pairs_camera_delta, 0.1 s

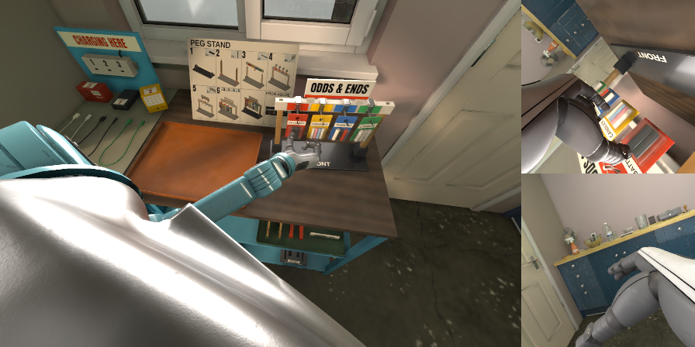R 500 477 282, 45 -49 75, 89 17 -42, 96, tips 15 -12 123, 21 106 124, 4 106 125. L 131 -100 604, 15 -76 63, -96 -26 -9, 40, tips 14 -9 124, 15 -85 126, 6 -43 74. Base. Head 38 55. Camera 603, 0 -57 -82

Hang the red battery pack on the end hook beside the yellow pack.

R: position x=+0 y=+0 z=+0 | L: position x=+20 y=+4 z=-1 rotation rx=+3.5 ry=-4.8 rz=+8.1 grip=+1 thumb thumb_x=+0 thumb_y=+0 thumb_z=+0 index index_x=+0 index_y=+0 index_z=+0 middle middle_x=+0 middle_y=+0 middle_z=+0 | base forward=+0 left=+0 turn_left=+0.0 | head pan=-0.1 tilt=+0.0
